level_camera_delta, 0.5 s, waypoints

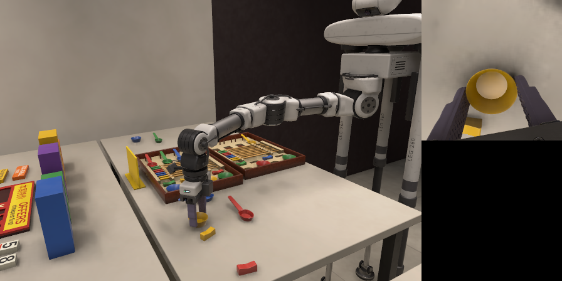R -56 467 778, 0 100 0, 37 0 93, 55. Base. Camera 492, -1 30 95, 100 4 0

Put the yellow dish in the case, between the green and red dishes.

R536438549500500500492 B500500500
